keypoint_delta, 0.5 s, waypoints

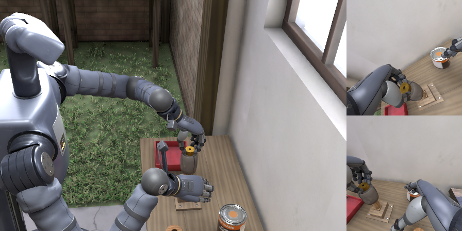R 88 910 920, -1 79 62, 100 0 2, 96, tips 15 -12 123, 21 106 124, 4 106 125, -13 107 122, -28 104 102. L 95 890 1071, -1 100 -1, -98 -1 -18, 23, tips 15 -28 124, 21 -65 125, 3 -67 125, -12 -61 122, -28 -63 109. Base. Camera 1117, 2 57 82, 100 -4 0

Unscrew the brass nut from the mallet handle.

R500500500 L501500500530501482468501518t501487496i499506498m500506498r500500500l500500500 B500500500
